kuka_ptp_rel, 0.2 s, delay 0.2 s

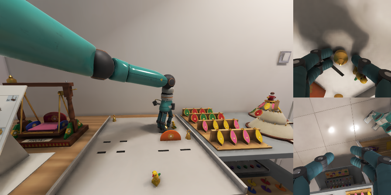R joints 4 146 -3 104 -35 70 56, 362 -407 328, 1 1 -100, -65 76 0, 29, tips 0 -24 145, 12 23 146, -12 23 147. L joints 74 52 -68 58 -95 79 25, 580 339 33, 0 0 -100, 100 7 0, 33, tips 0 26 145, 12 -25 146, -12 -24 146. Torso joints 478. Base. Head 46 11. Camera 173 67 287, 68 70 -20, 72 -70 0

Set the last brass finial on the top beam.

R: GRIP(29.8)
L: GRIP(20.6)
L: SET_thumb({thumb_x 0.0, thumb_y -1.6, thumb_z 0.2})
L: SET_index({index_x 0.0, index_y -3.1, index_z 0.1})
L: SET_middle({middle_x 0.0, middle_y 1.9, middle_z 0.0})
